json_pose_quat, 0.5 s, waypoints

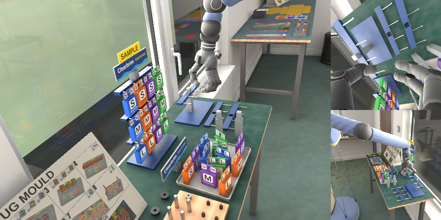R 875 -405 169, 14 15 -98, -93 35 -8, 40, tips 0 -32 158, 15 31 160, -15 30 160. Base. Camera 325 494 692, 57 -65 -50, -80 -59 -13
{"arm": {"position": [0.875, -0.405, 0.169], "rotation": [0.102, -0.571, 0.815, 0.021], "gripper": 0.040, "thumb": [0.000, -0.032, 0.158], "index": [0.015, 0.031, 0.160], "middle": [-0.015, 0.030, 0.160]}, "base": [0.000, 0.000, 0.000]}

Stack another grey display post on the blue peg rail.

{"arm": {"position": [0.768, -0.362, 0.160], "rotation": [0.215, -0.290, 0.932, 0.039]}}
